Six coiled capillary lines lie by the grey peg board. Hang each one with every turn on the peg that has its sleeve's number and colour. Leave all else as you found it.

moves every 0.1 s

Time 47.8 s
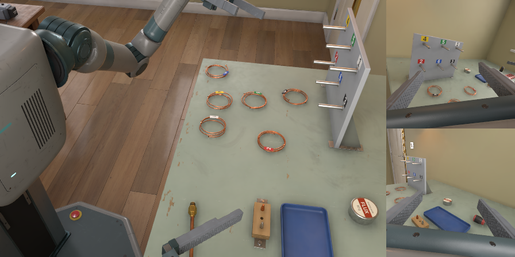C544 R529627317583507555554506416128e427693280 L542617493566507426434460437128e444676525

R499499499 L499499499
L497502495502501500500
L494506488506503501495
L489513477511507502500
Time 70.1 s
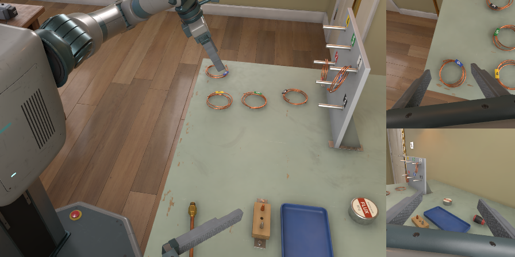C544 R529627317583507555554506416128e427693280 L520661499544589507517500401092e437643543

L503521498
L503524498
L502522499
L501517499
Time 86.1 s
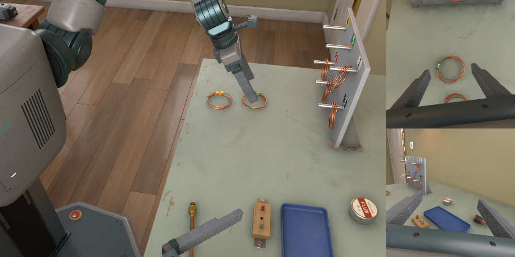C544 R529627317583507555554506416128e427693280 L544660459547588499498500400095e472542508

L502507500500500500503
L505514500
L509522500
L510525500
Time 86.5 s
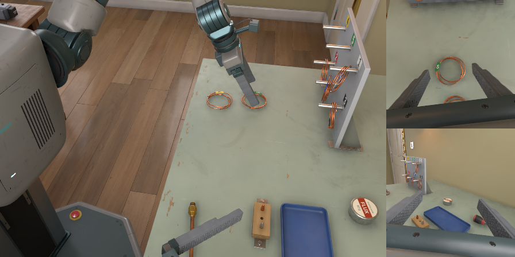C544 R529627317583507555554506416128e427693280 L545663459547588499498500400098e475545509

L509522500
L507517500
L504510500
hold
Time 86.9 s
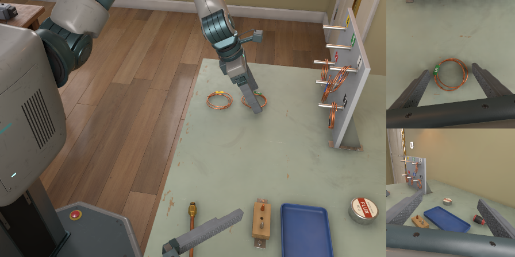C544 R529627317583507555554506416128e427693280 L548670459547588499498500400098e480551510

hold
L499499499500500500471
hold
hold
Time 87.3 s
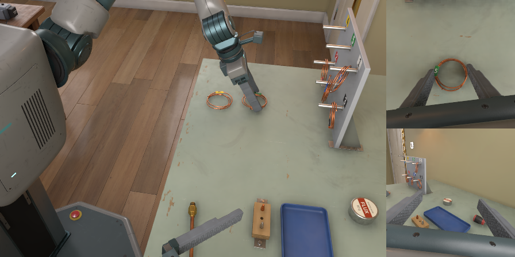C544 R529627317583507555554506416128e427693280 L548670459547588499498500400073e480552510

hold
hold
L499499500500500500496
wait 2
L500486499500500496500
L502471499500500492500
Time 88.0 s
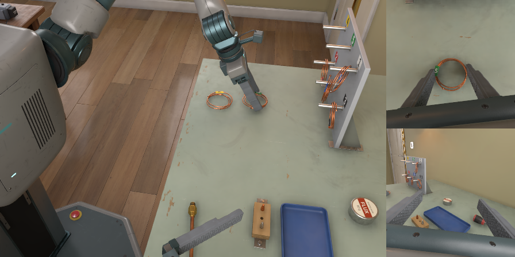C544 R529627317583507555554506416128e427693280 L548669459548588499498500400072e480551510

L508455498499501485500
L514446496499502480500e471506526
L520445494498503476500
L525446493498504474500
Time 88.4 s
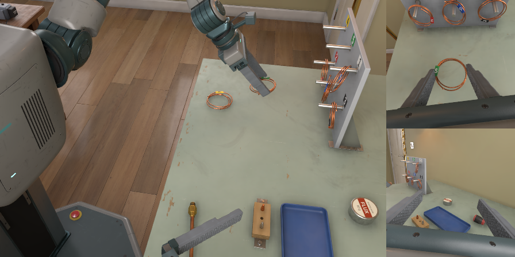C544 R529627317583507555554506416128e427693280 L553653458565576496495499400072e471552517

L527448492498505474500
L528448492498505473500
L528448492498505473500
L527448492497505473500
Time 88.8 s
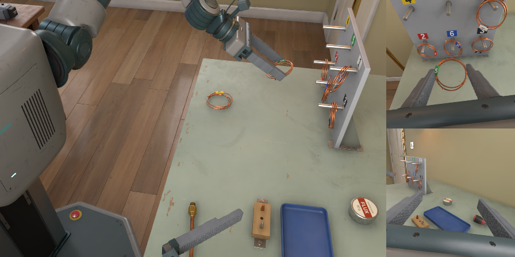C544 R529627317583507555554506416128e427693279 L562637455583555490489499401072e467561526

L527447492497505473500e498547525
L526448492497505473500
L522452493498504476500
L518460494498504479500
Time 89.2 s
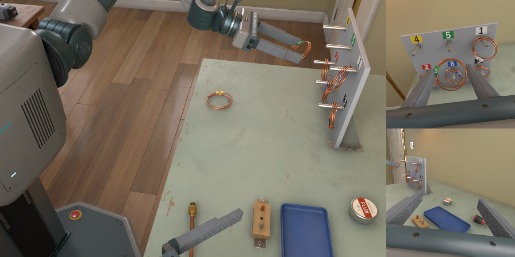C544 R529627317583507555554506416128e427693280 L571622453594530484484499401072e466575533

L511472496499503486500
hold
L501492499
hold
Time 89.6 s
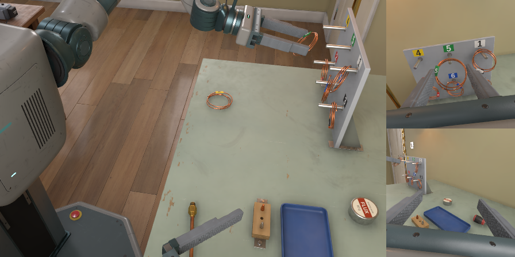C544 R529627317583507555554506416128e427693280 L573617452596521482482500402072e466581535

hold
hold
L507500498500500498500
L516501497499500495500
L528503495499500493500e526506488
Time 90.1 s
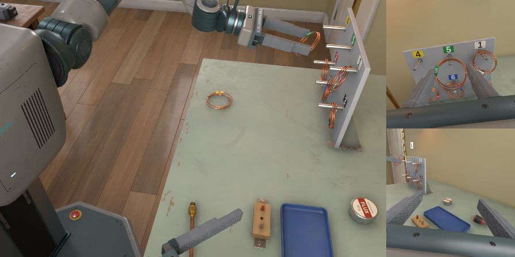C544 R529627317583507555554506416128e427693280 L575617452596519482482500402072e468582535

L536503494498500491500e532495480
L538505492498500490500e536493477
L535509492498500489500
L526512493499501491500
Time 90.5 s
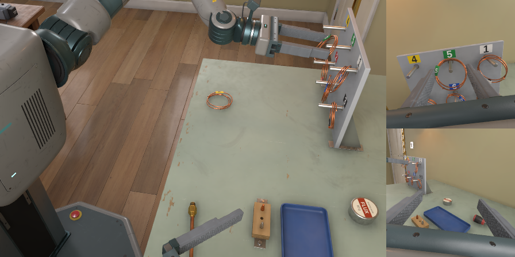C544 R529627317584507555554506416128e427693280 L587619450598509483482500402072e478581529

L516512496499501493515
L507508497
hold
L499501499
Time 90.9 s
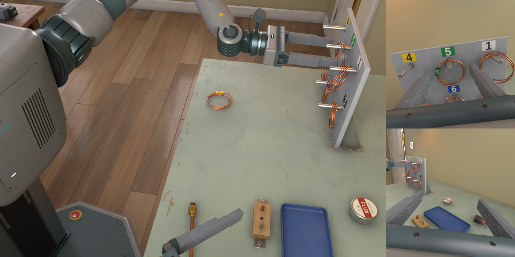C544 R529627317583507555554506416128e427693280 L591623449598504482482500402087e483584526

hold
hold
hold
hold
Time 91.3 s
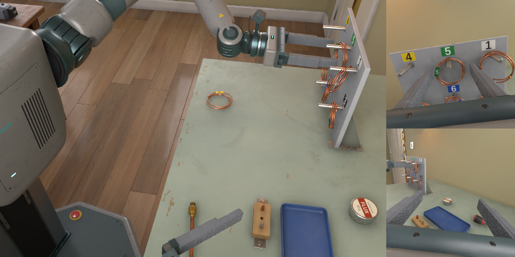C544 R529627317583507555554506416128e426693280 L591623449598503482482500402087e483584526

hold
hold
hold
L489498502500500502500
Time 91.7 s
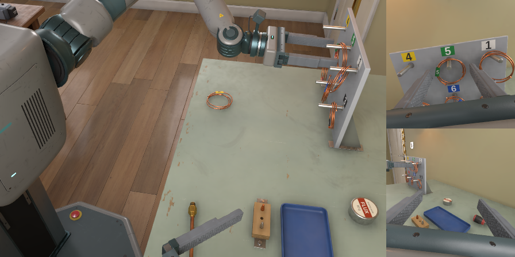C544 R529627317583507555554506416128e426693280 L591623449598503482482500402087e483584526

L478498504501500505500
L467499506502500508500e473513521
L460500506503500511500e467528527
L457502506503501512500e464549530
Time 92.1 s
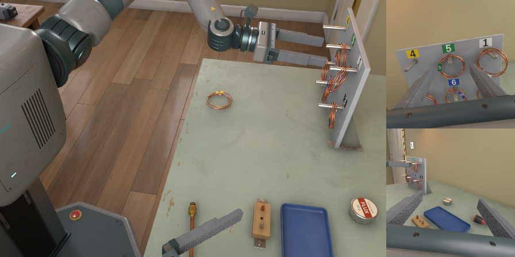C544 R529627317583507555554506416128e427693280 L583623451598511482482500402087e476588532

L461506504503502512500e469564526
L467510502503504512500e476584519
L472513499504505512500e485592508
L473515499505506512503e488580502
